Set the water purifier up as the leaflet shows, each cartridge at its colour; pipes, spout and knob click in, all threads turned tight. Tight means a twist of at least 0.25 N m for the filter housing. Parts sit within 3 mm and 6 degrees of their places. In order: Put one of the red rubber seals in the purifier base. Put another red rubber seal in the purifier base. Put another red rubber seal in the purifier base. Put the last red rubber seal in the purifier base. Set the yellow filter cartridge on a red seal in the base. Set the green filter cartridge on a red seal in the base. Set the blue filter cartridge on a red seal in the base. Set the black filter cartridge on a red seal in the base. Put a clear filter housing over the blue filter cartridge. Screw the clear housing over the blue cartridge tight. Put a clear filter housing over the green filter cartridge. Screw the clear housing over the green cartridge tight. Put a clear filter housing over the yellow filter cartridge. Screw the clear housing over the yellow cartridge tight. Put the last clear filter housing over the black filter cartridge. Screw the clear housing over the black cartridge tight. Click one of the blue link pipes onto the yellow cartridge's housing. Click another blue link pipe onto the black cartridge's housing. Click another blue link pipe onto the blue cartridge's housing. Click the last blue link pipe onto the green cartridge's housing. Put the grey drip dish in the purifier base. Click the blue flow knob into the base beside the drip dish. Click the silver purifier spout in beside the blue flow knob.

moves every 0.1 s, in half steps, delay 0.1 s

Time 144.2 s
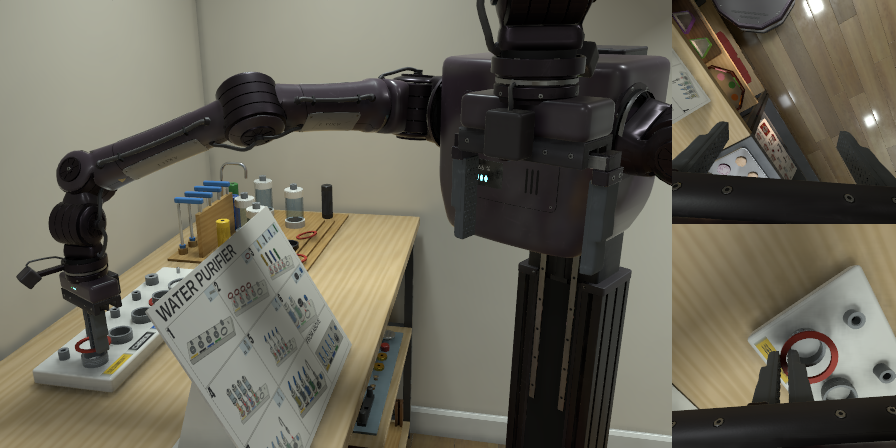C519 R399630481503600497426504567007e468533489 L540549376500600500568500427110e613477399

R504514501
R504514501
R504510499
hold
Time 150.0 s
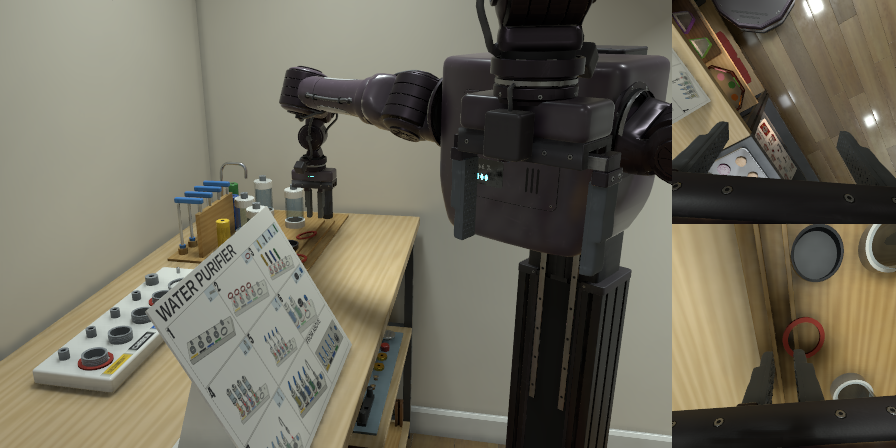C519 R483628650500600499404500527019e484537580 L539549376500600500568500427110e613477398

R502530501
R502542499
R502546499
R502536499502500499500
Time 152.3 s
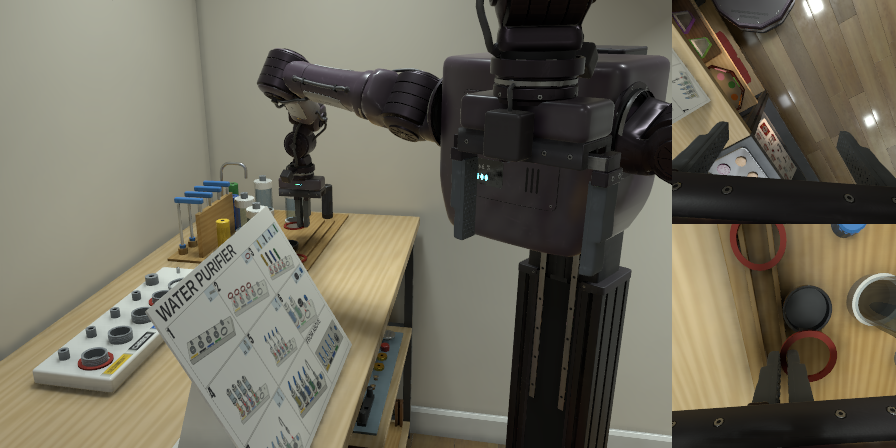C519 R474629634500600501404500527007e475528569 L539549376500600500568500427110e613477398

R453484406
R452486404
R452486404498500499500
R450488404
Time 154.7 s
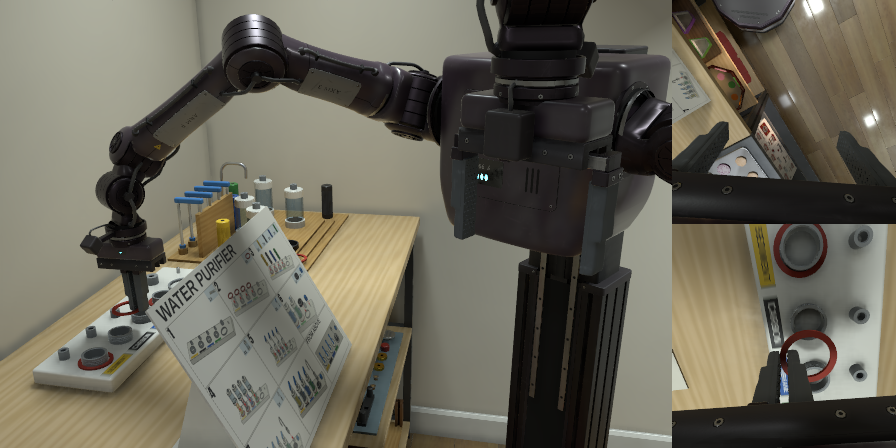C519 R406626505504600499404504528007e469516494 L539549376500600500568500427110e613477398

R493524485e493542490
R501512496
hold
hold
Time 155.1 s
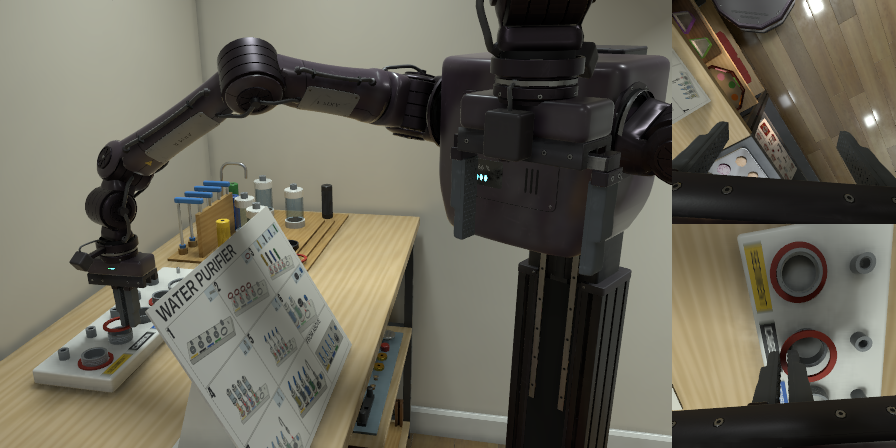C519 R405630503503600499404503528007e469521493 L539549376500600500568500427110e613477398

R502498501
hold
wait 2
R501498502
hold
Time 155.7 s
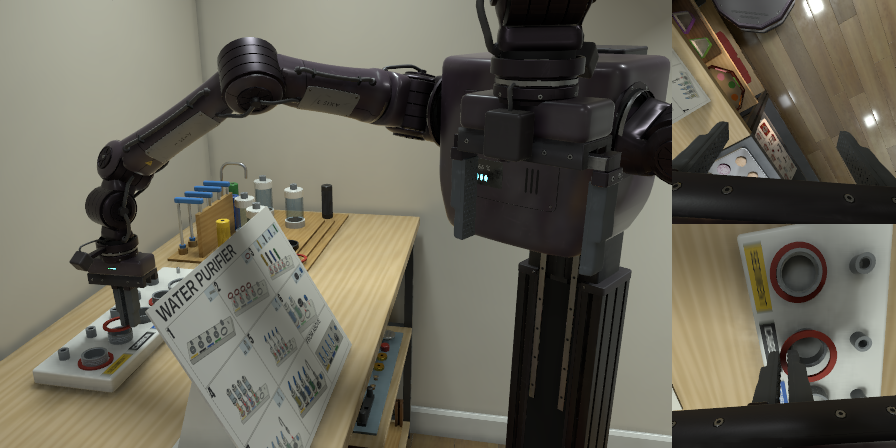C519 R405630503503600499404503528007e469521493 L539549376500600500568500427110e613477398

hold
hold
R504506499
R504514499
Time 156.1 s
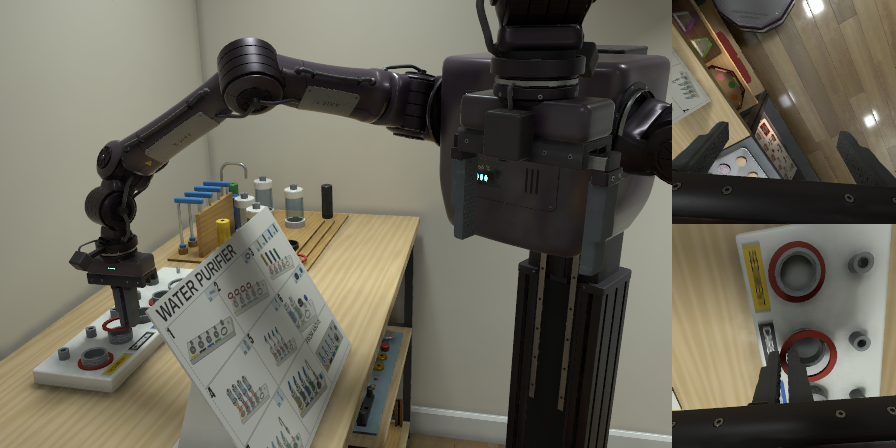C519 R405630503503600499404503528007e469521493 L539549376500600500568500427110e613477398

R502514499e495526497
R502508499e498522494
R504504499e499516496
R504500501e499516496
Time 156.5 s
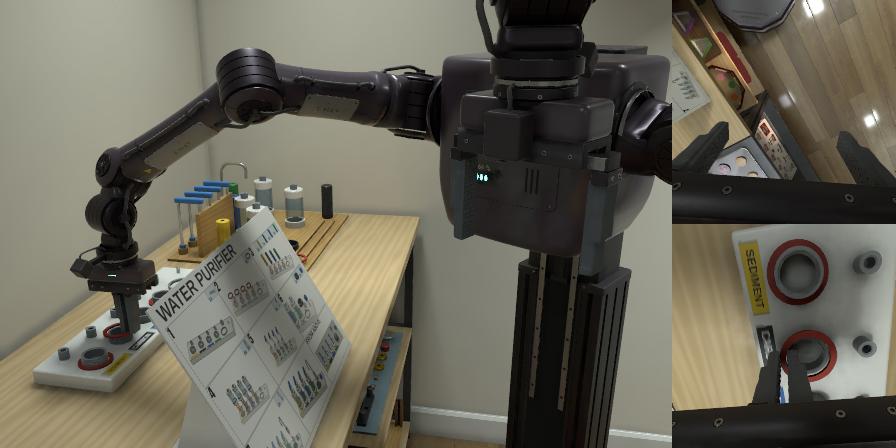C519 R405633503503600499404503528007e468524492 L539549376500600500568500427110e613477398

hold
hold
hold
R502498499
R502498499502502499510
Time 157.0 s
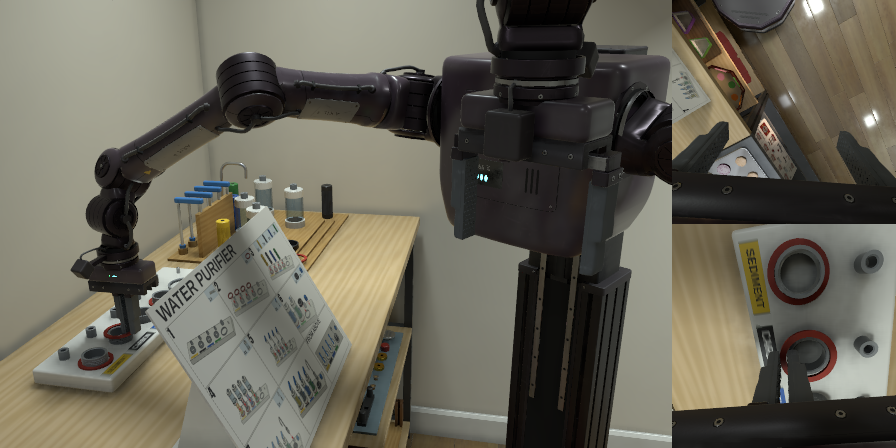C519 R405633503503600499404503528007e468526491 L539549376500600500568500427110e613477398

R502498499500502500509
R502498499500500500500
hold
hold
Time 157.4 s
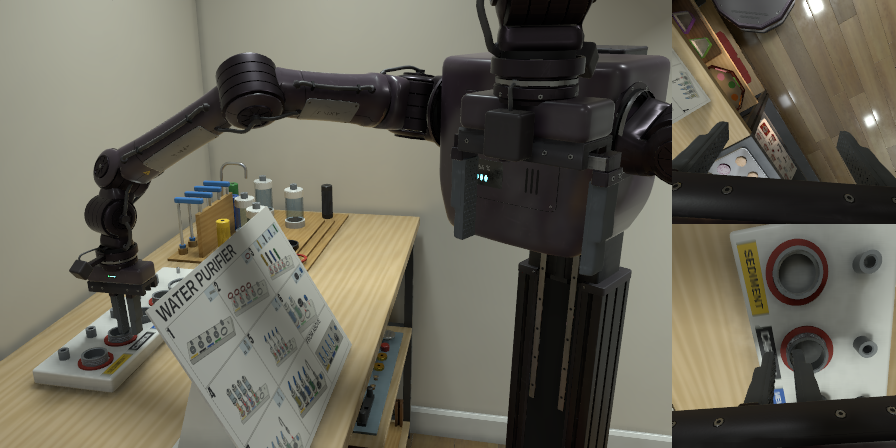C519 R405633503503600499404504528016e468526491 L539549376500600500568500427110e613477398

hold
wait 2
R506478505
R510458514500502500500
R527452540500508500500
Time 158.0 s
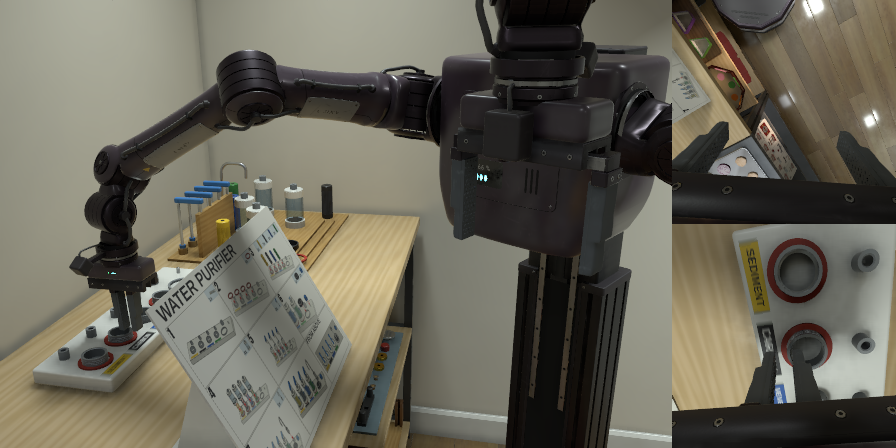C519 R406629504503600499404504529016e469523491 L539549376500600500568500427110e613477398

R544458568501514502500
R553468584501516502500
R556476590500518500503
R557484593500518500500e499478517
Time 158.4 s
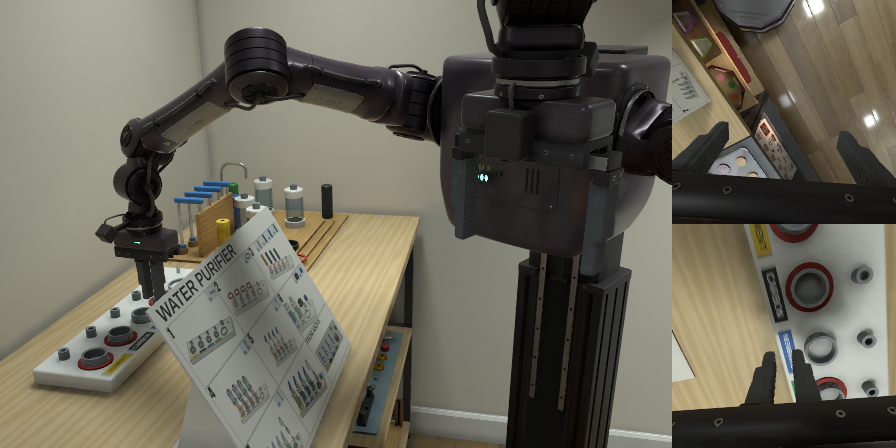C519 R414622519502600499408502538016e472517489 L540549376500600500568500427110e613477398

R555488594500518500500
R557490593500518500500
R557490593500518500500
R557492593502518499500
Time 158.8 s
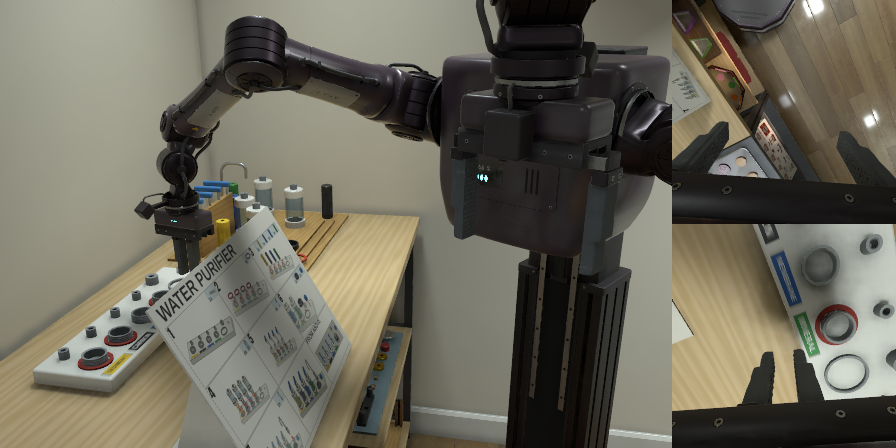C519 R428620542502600498415502552019e470513495 L539549376500600500568500427110e613477399

R557494593502520501500
R557496593501520502500
R557496593500518500500e481500554
R557498593502518499500e482502558
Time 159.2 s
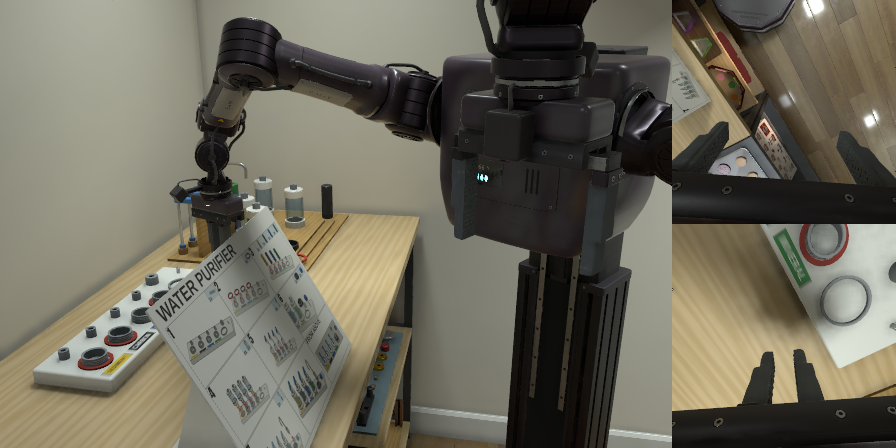C519 R439619560501600499422502563019e467513502 L539549376500600500568500427110e613477398

R557498593502518499500
R557498593500518500500
R557500593501518502500
R557502593502518501500
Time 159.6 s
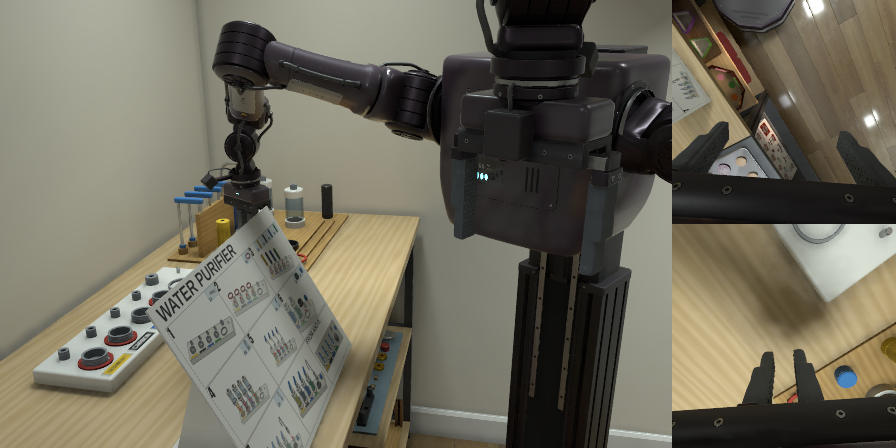C519 R453619584501600499433501574019e463515520 L539549376500600500568500427110e613477398

R555504594502518501500
R555510592500518500500
R556514588500518500500
R548522577502516501500
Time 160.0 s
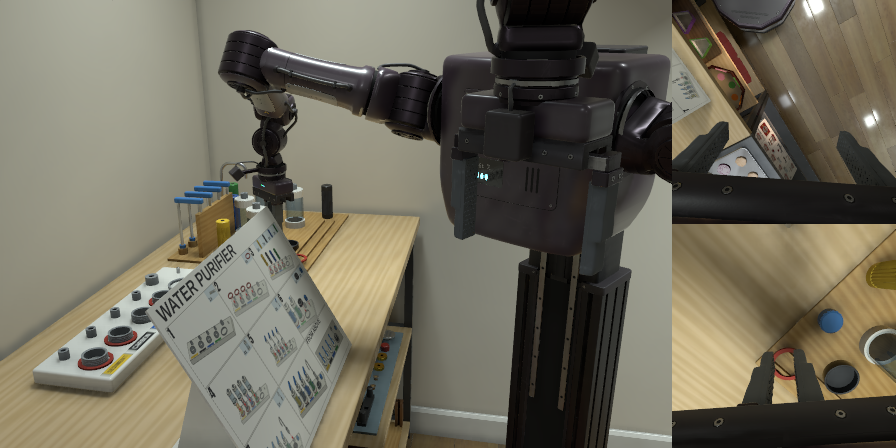C519 R464622604500600499444501583019e463520539 L539549376500600500568500427110e613477398

R539528561502512501500
R524528537
R510524514500502500500
R505514503500502500500
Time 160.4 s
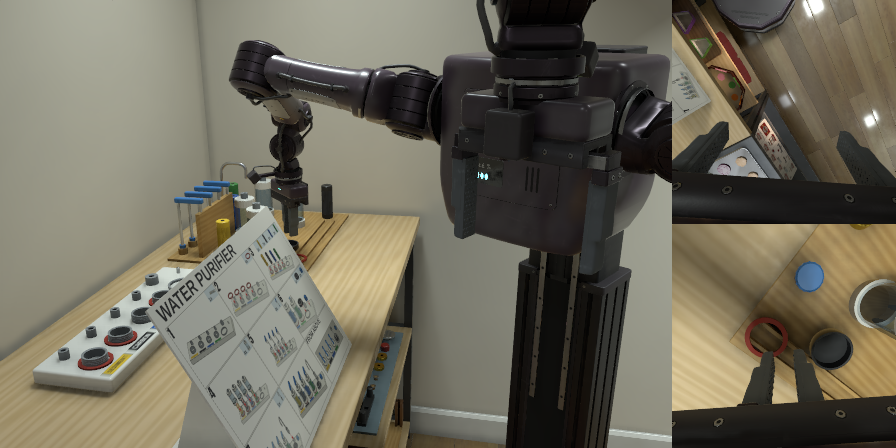C519 R470628613500600500449500586019e465524549 L539549377500600500568500427110e613477398

hold
hold
hold
R498508499
R495518497
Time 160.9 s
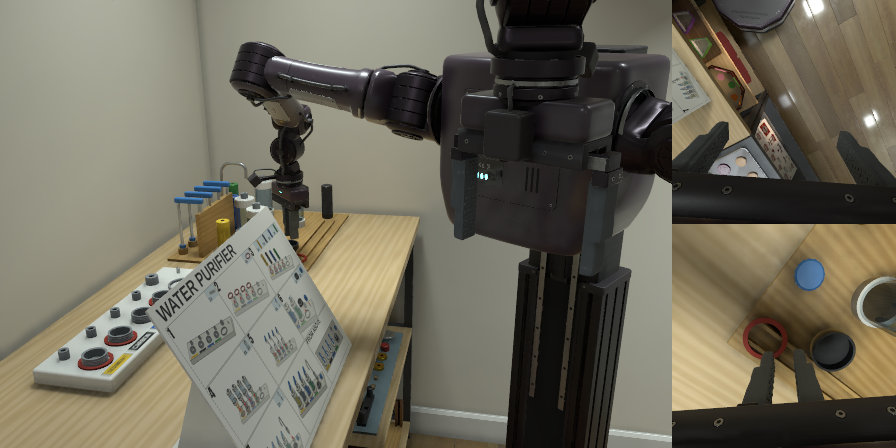C519 R470629613500600500449500586019e465524549 L539549376500600500568500427110e613477398

R499530498
R502536499
R502536499
R502530499
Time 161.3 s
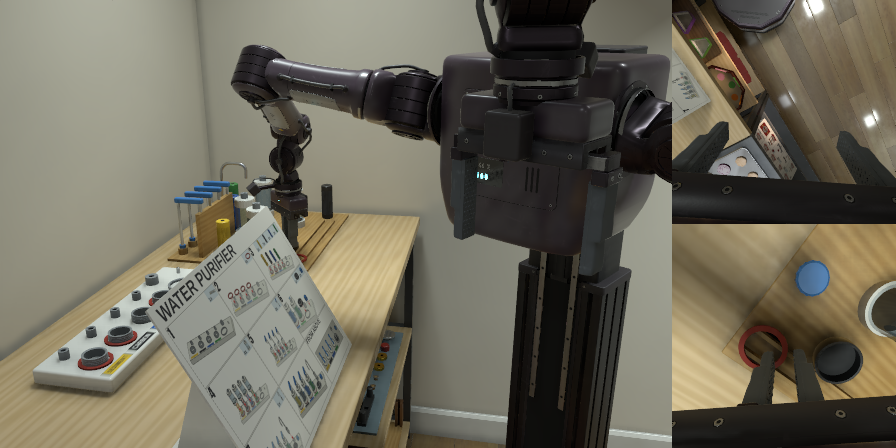C519 R469636613500600500449500586019e465526552 L539549376500600500568500427110e613477398

R502522499
R502514499
R502506499
hold
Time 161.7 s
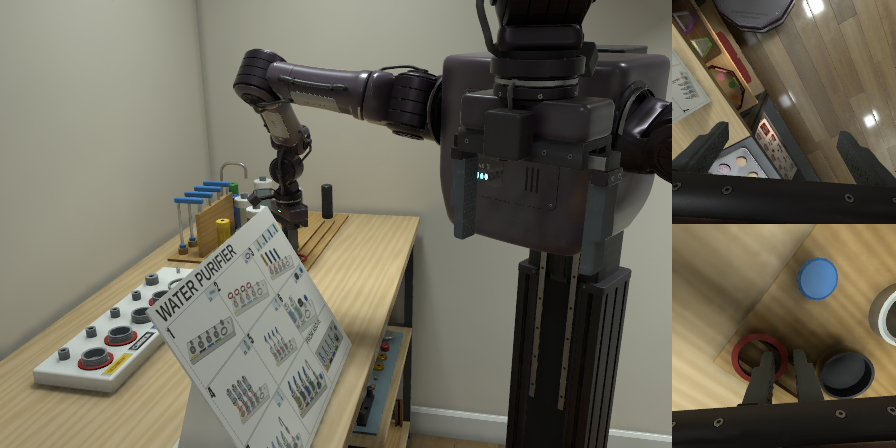C519 R469641613500600500449500586019e466528553 L539549376500600500568500427110e613477398

hold
R504498501500500500481
hold
hold
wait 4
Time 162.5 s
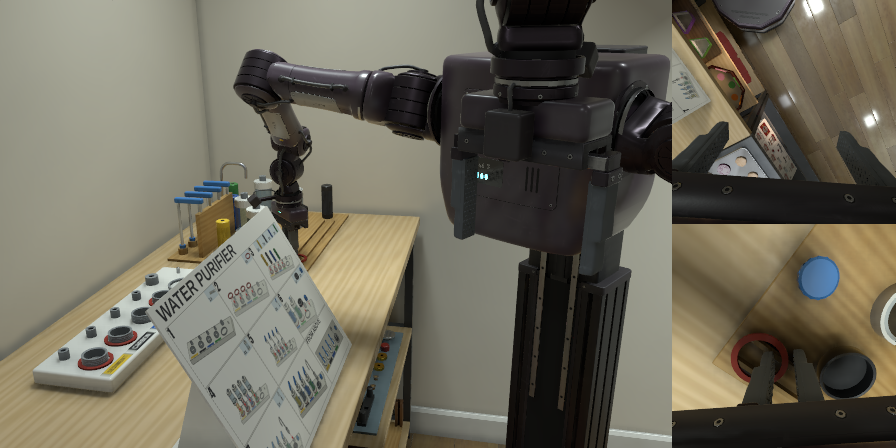C519 R469641613500600500449500586019e466528553 L539549376500600500568500427110e613477398

hold
hold
hold
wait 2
R499480498
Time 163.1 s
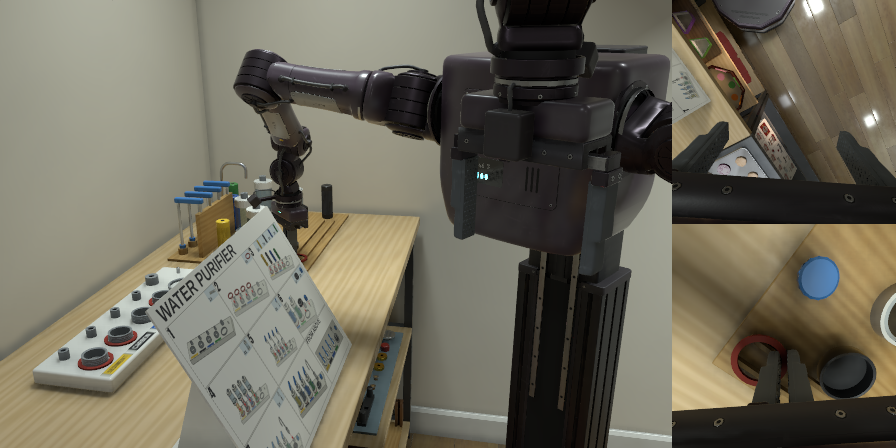C519 R469641613500600500449500586007e466528553 L539549376500600500568500427110e613477398

R496460493
R478452469
R461452447501500502500
R448458432e491458428
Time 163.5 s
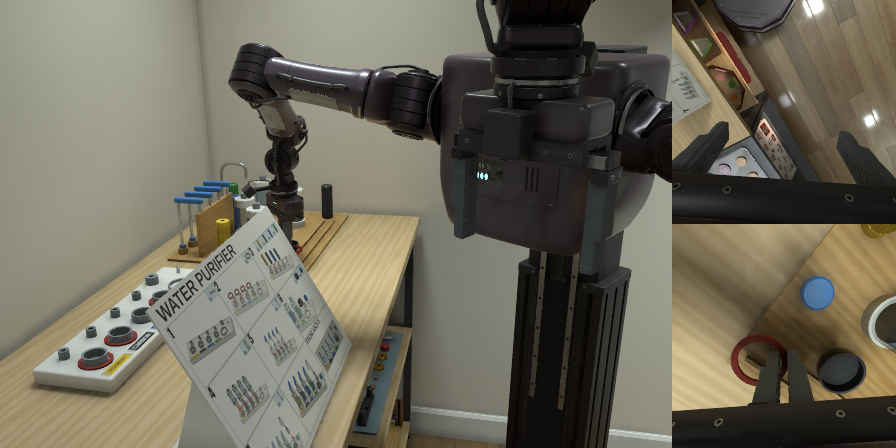C519 R465633608500600500449500586007e464525548 L540549377500600500568500427110e613477398

R442468426
R439476422500500500500
R439480422
R437484421
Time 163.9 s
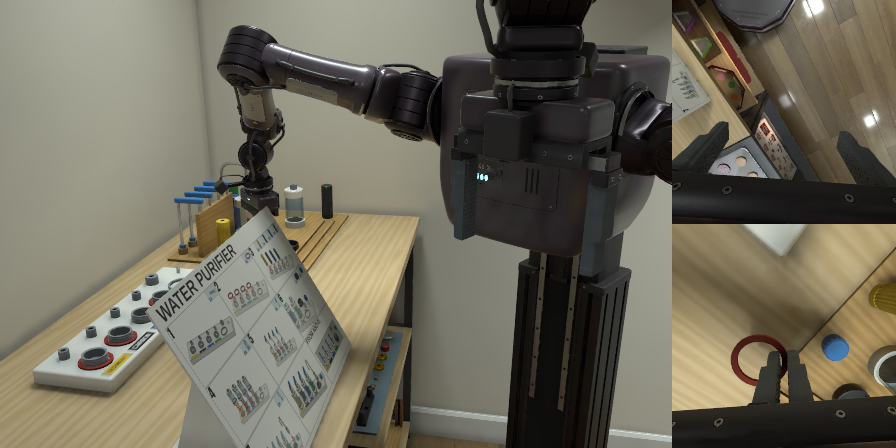C519 R450626590499600501449499586007e463515528 L539549376500600500568500427110e613477398

R437486421
R437486421502500501500
R438486418
R438488418
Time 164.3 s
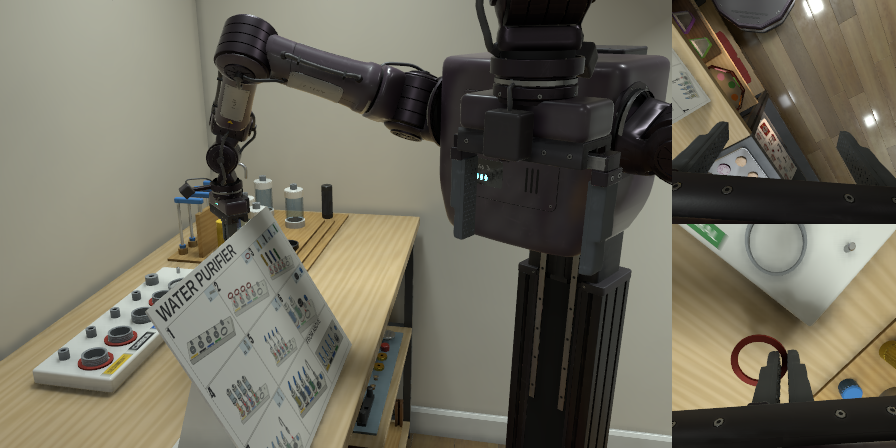C519 R435624572499600502450498586007e465512516 L539549376500600500568500427110e613477398

R437490421e511486467
R437492423501500502500e508490472
R437494421e506496473
R438496420
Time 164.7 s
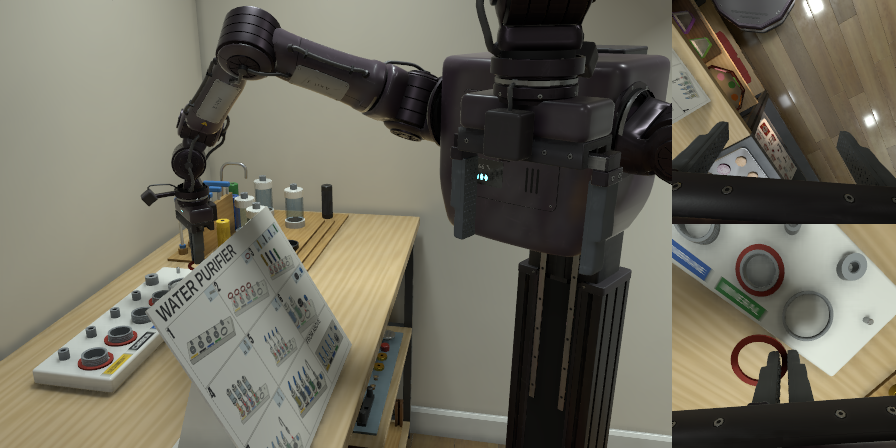C519 R421622554499600502450497586007e467509509 L539549376500600500568500427110e613477398

R438498418
R437502421501500502500
R440508424
R451518435
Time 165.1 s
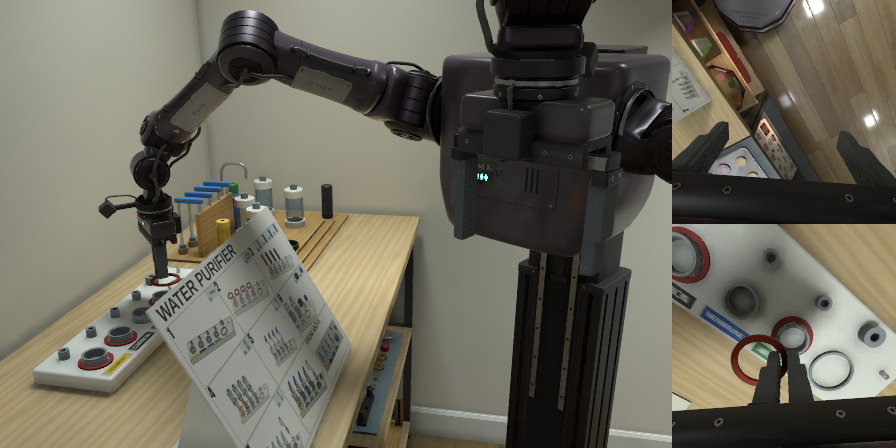C519 R406623537499600503450497586007e466512506 L539549376500600500568500427110e613477398

R462524451501500502500
R479526471
R493522490
R502512499
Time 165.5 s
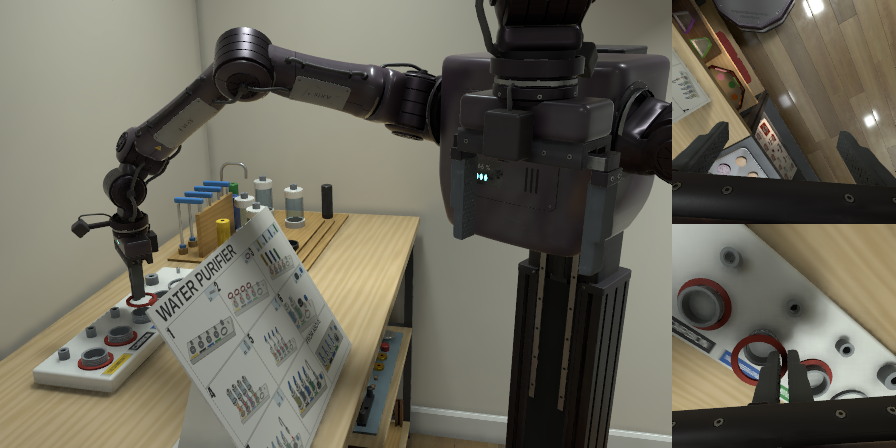C519 R401629530498600503450496586007e465517506 L539549376500600500568500427110e613477398

hold
hold
hold
hold
R502498499
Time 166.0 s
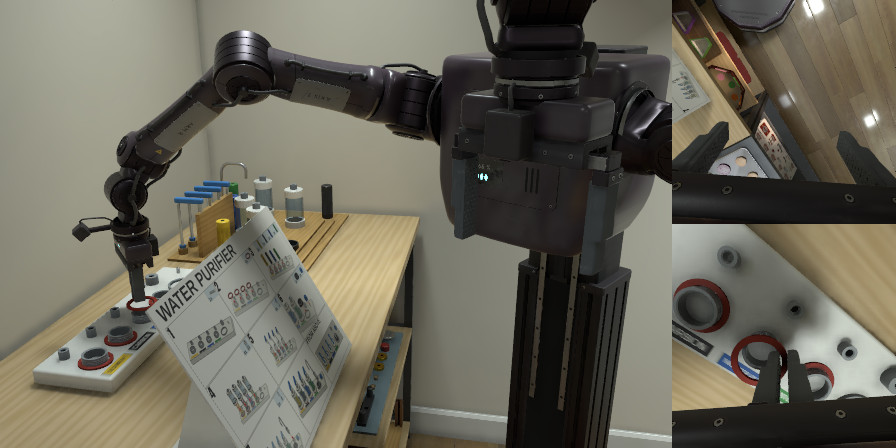C519 R401630529498600503450496586007e464519506 L539549376500600500568500427110e613477398

R502498499
R501498498
hold
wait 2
R504506501
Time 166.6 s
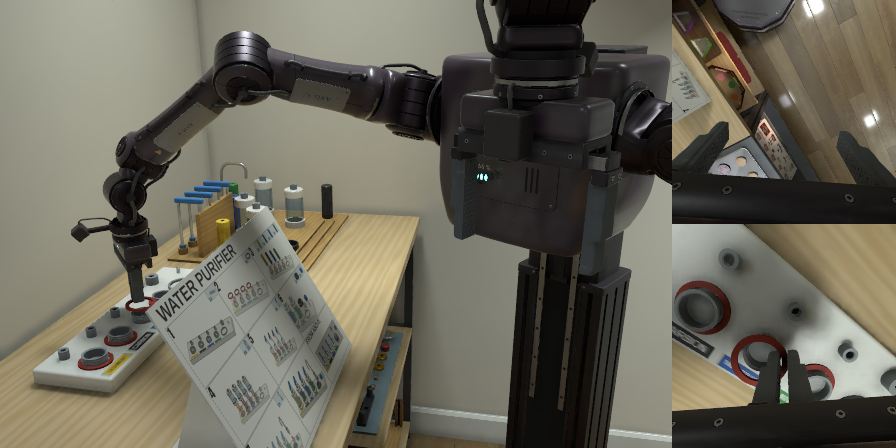C519 R400630529498600503450496586007e464519506 L539549376500600500568500427110e613477398

R504514501
R502514501
R502508501
R502502501
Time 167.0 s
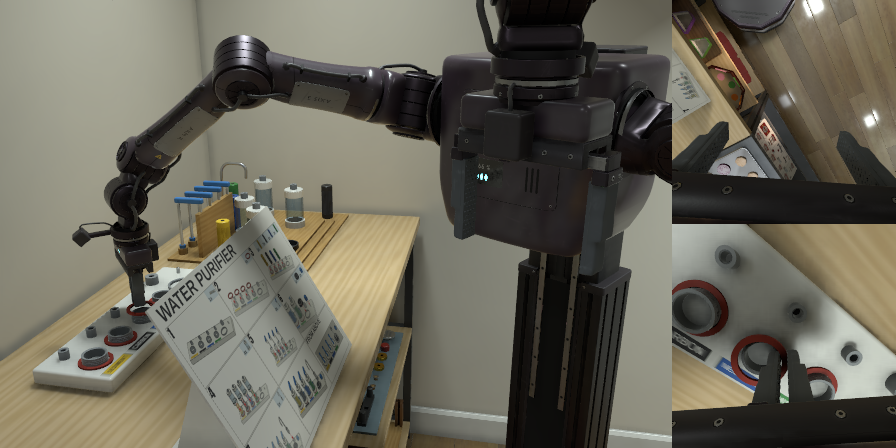C519 R401633529498600503450496586007e464521506 L539549376500600500568500427110e613477398

Re498514494
R504498499
hold
hold
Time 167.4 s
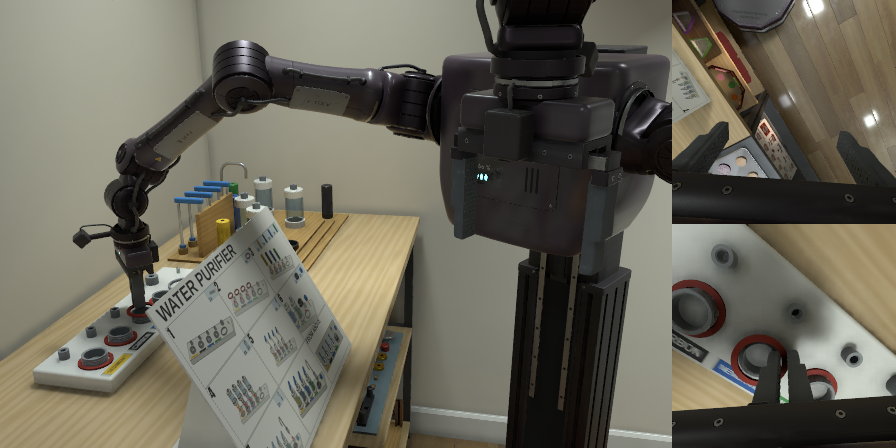C519 R401633529498600503450496586007e464522505 L539549376500600500568500427110e613477398

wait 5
R502496501500500500510
R502496501500500500509
R504498501
hold
hold
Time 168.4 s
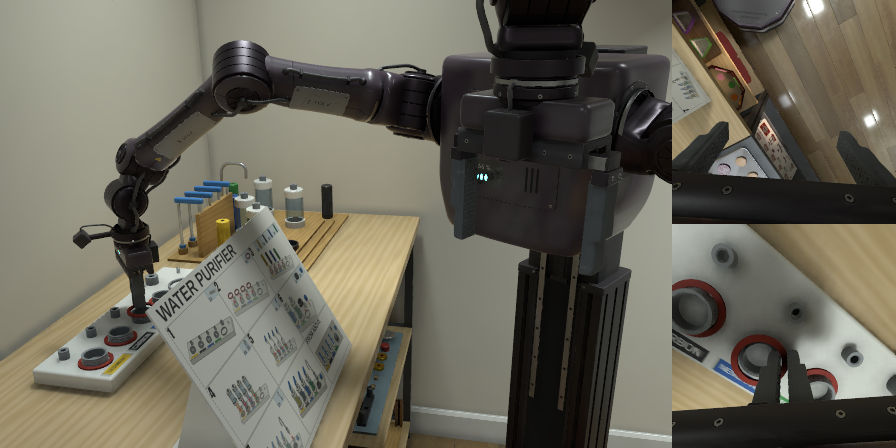C519 R401633530498600503450497586013e464522505 L539549376500600500568500427110e613477398

hold
hold
hold
R502484499500496500500
R504472499500492500504
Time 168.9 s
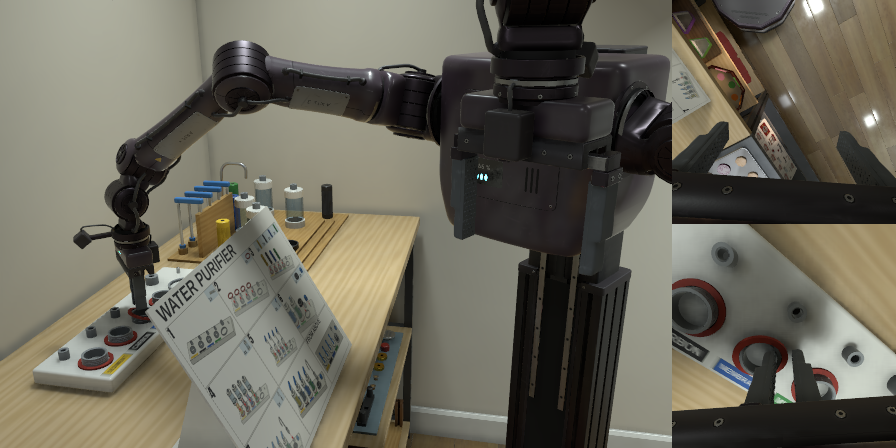C519 R401633530498600503449497586016e464522505 L539549376500600500568500427110e613477398

R503476497500480500500
R505486494500470500507
R505494496500466500500
R507498496499464498508
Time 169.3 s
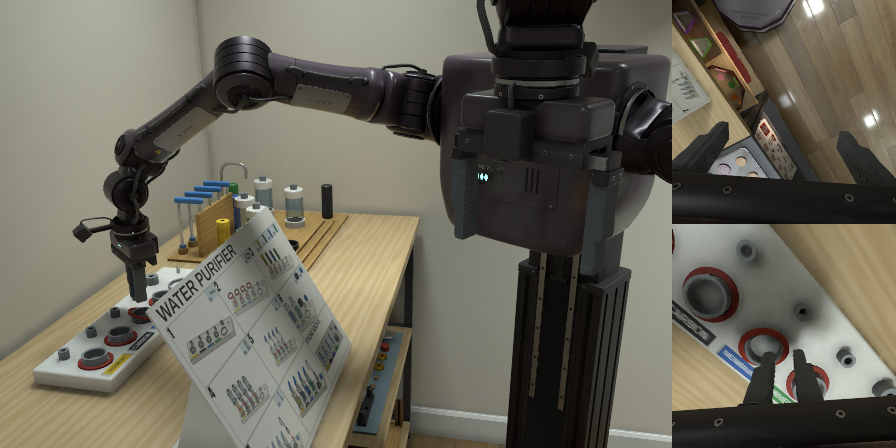C519 R401629529498600503435496576023e465521503 L540549376500600500568500427110e613477398

R505500496499464498500
R505498496500464500500
R507498496498464501500
R507498496498464501506
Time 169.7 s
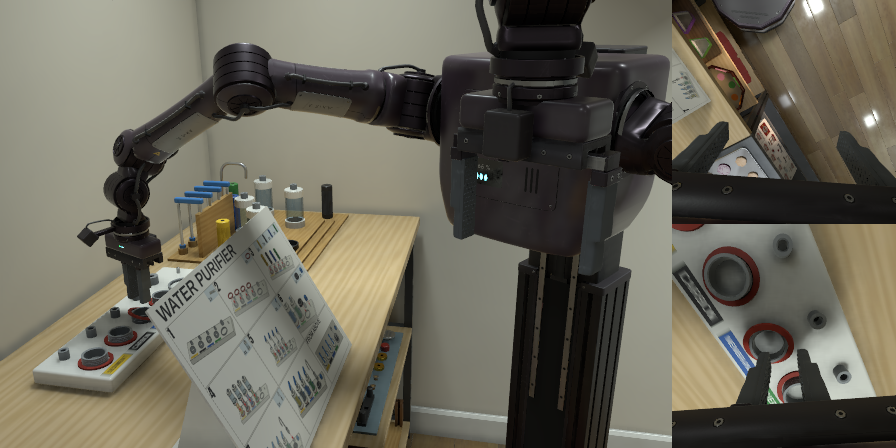C519 R402629528498600501415497552027e465523500 L539549376500600500568500427110e613477398

R505498496499464498500
R505498496499464498503
R505500496500464500500
R507500496500464500503
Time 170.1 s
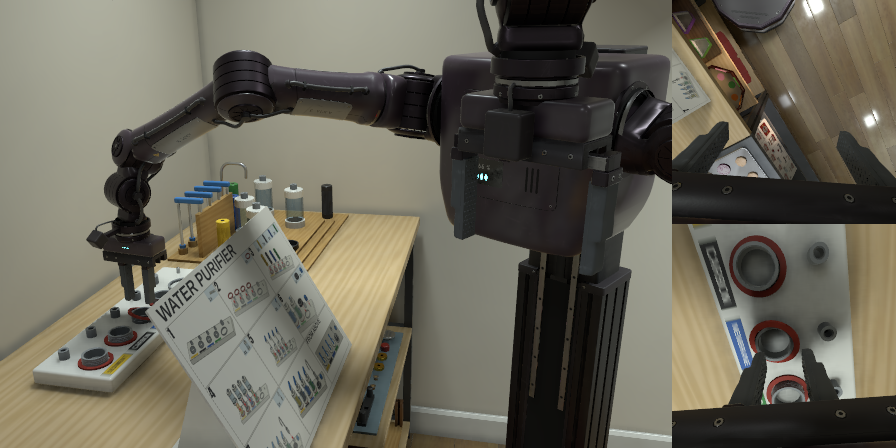C519 R402629527498600501404498526036e465526499 L539549376500600500568500427110e613477398

R507498496500464500500
R505498496500464500503
R507498496499464498500e499510498
R505498496499464498503e500504500
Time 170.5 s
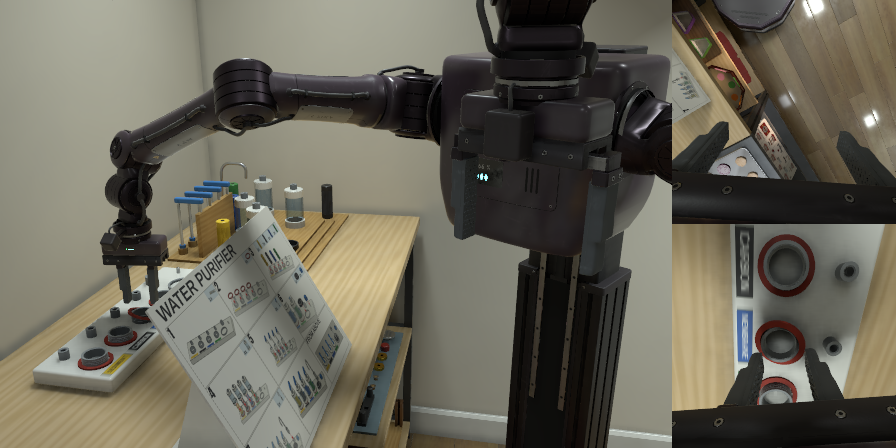C519 R403630526499600500400499499042e465528497 L539549376500600500568500427110e613477398

R505498496500464500500
R507498496500464500503
R507498496500466500500
R505500496500466500500
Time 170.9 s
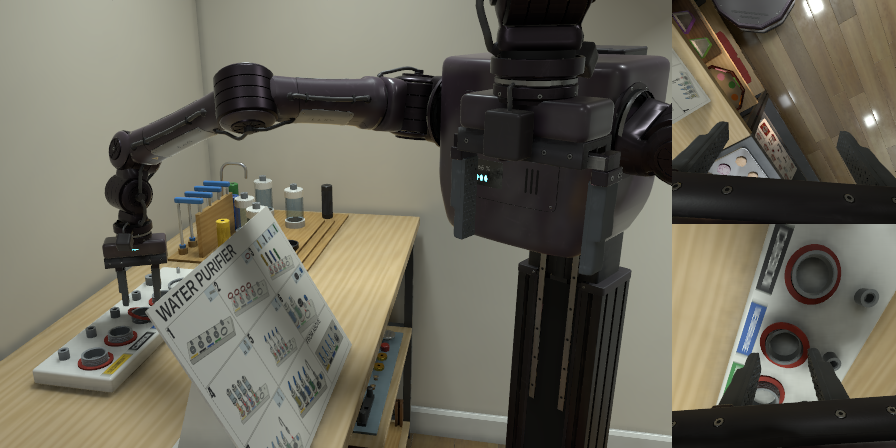C519 R404630525499600500403499474048e466529496 L539549376500600500568500427110e613477399

R505498496502470499500
R505498496500476500503
R504498499500482500500
R504498501500488500500
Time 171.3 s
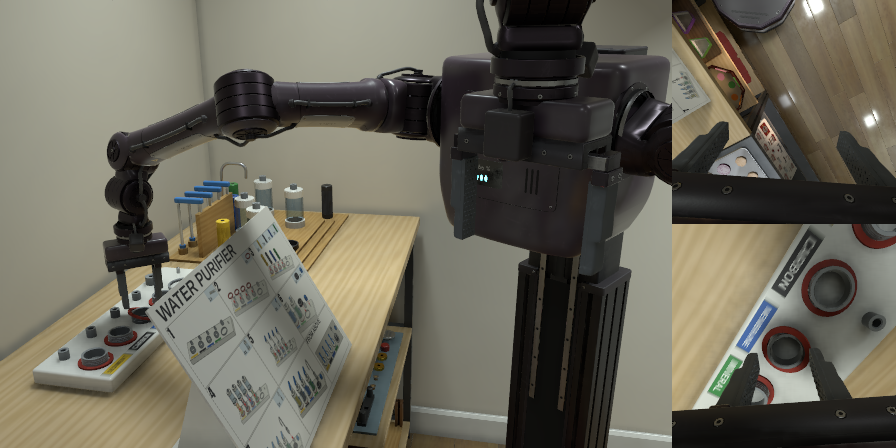C519 R404630525500600500411500455051e466531494 L539549376500600500568500427110e613477399

R504498499500494500500
hold
hold
R502500499500500500500
R502504499
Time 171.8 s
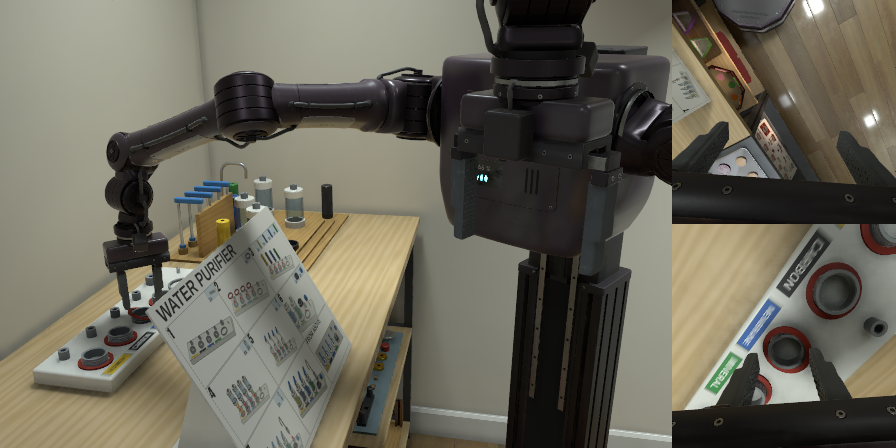C519 R404630524500600500413500451051e466532494 L539549376500600500568500427110e613477398

R502508501
R502508501
R502506499
R502504499
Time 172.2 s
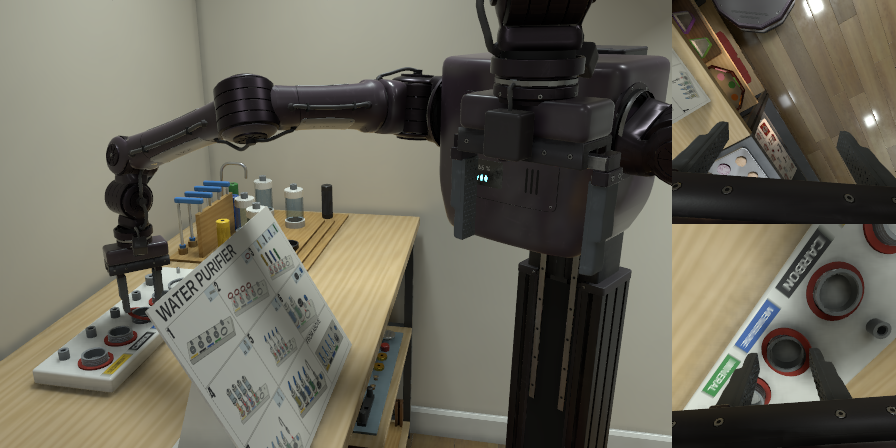C519 R404632525500600500413500451051e466533494 L539549376500600500568500427110e613477398

R502502499
R499498498
R499498498
R499498498
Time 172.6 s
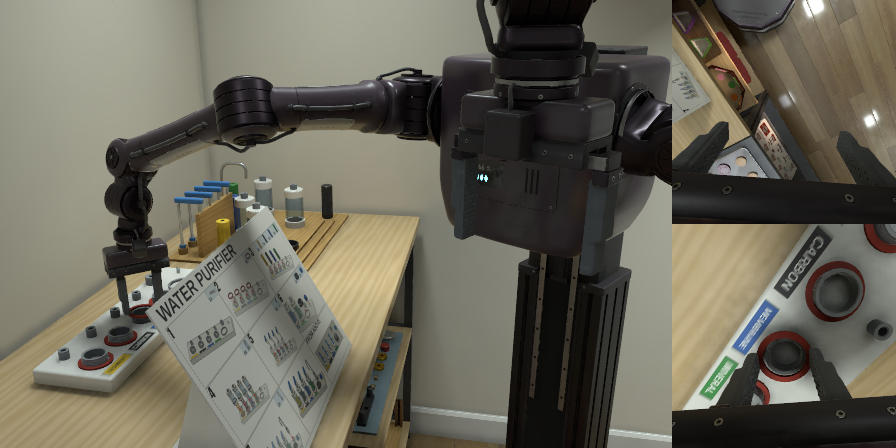C519 R404633524500600500413500451051e466534495 L539549376500600500568500427110e613477398

R502502499
R504504501
R504506501
R504508499
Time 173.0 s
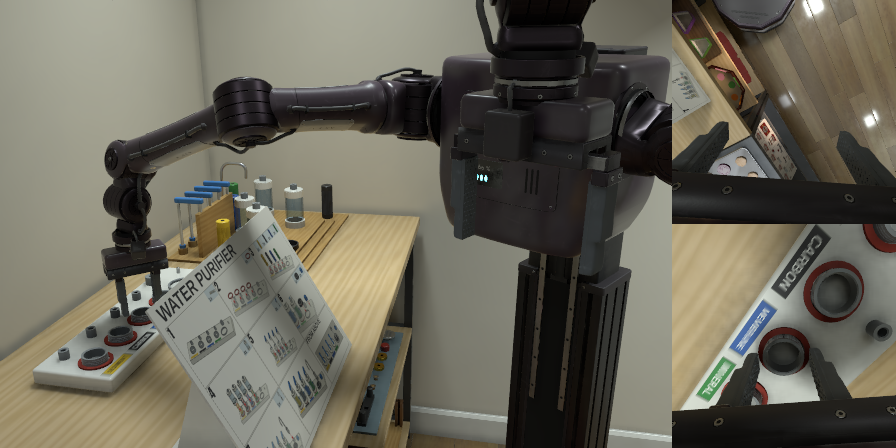C519 R403634524500600500413500451051e466534495 L539549376500600500568500427110e613477398

R504506499
R504502501
hold
hold
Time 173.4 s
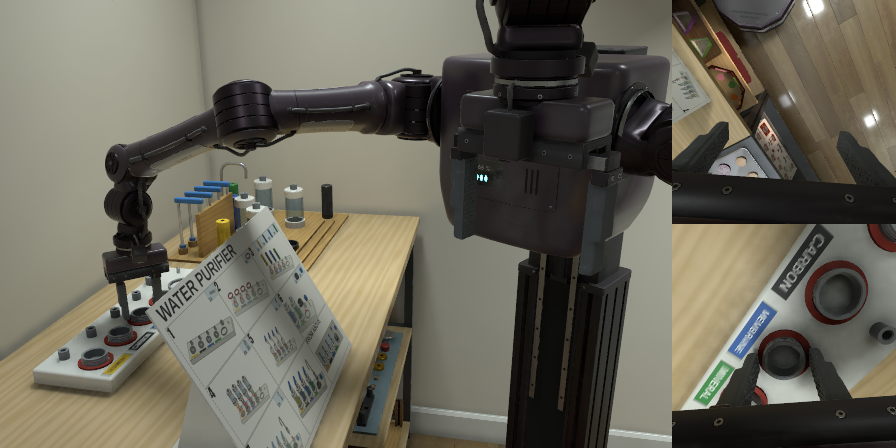C519 R404635524500600500413500451051e465535495 L539549376500600500568500427110e613477398

hold
R502478501
R505456509
R512444534
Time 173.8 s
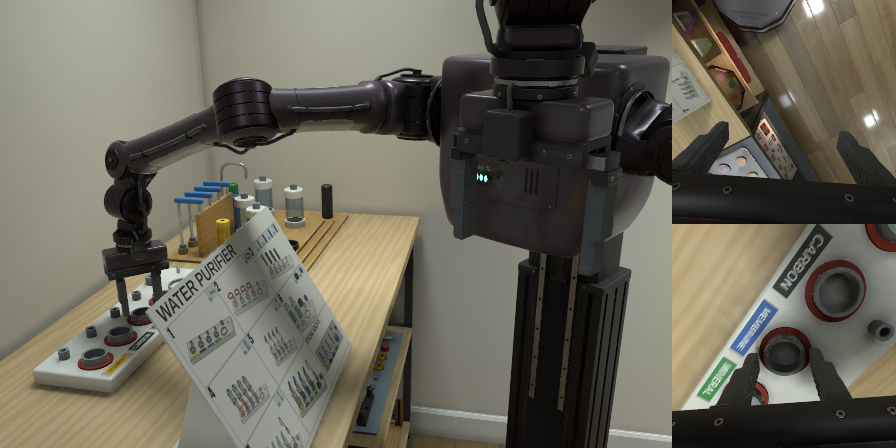C519 R404632525500600500413500451051e466535495 L539549376500600500568500427110e613477399

R520440561500502500500
R525448582500504500500e492466530
R526458593500504500497e489462545
R527464598500504500500e488470550
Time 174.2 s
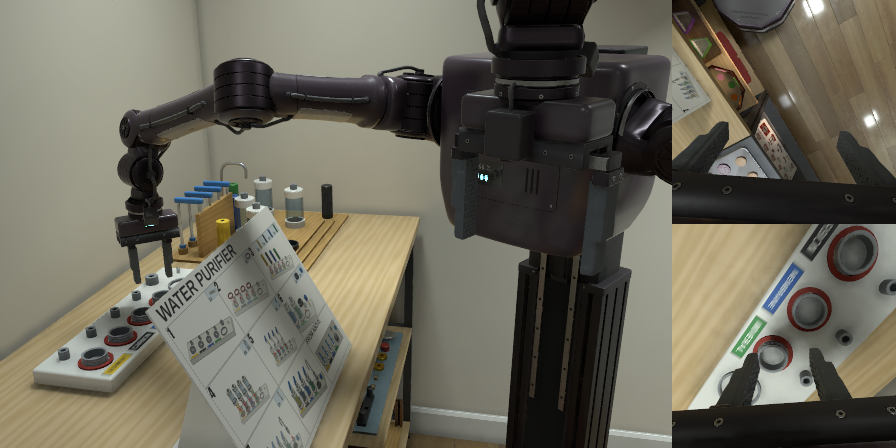C519 R408620542500600500412500453051e465525500 L540549376500600500568500427110e613477398

R529468598500504500496e489476553
R529470598e490482555
R530472600500504500500e492480563
R528474600500504500500e495476568
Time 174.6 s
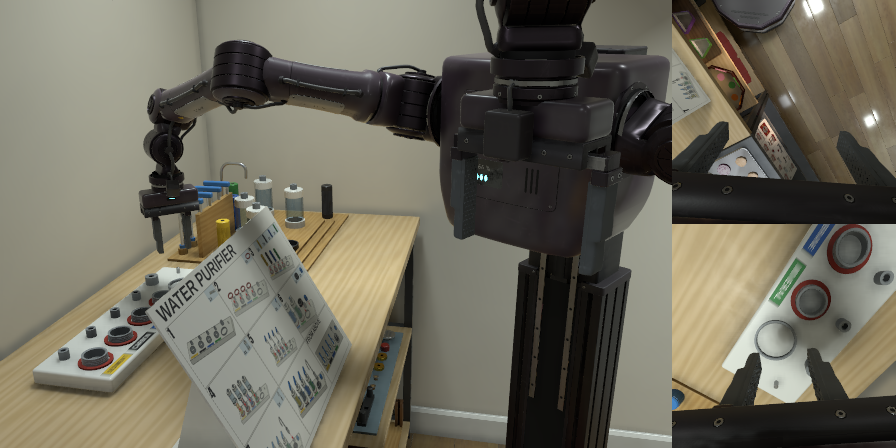C519 R413614561500600500411500454047e463521509 L539549376500600500568500427110e613477398

R529478598500504500500e496486570
R529478598502504499500e498494570
R528480600502504499500e504488576
R528482600500504500500e509490585
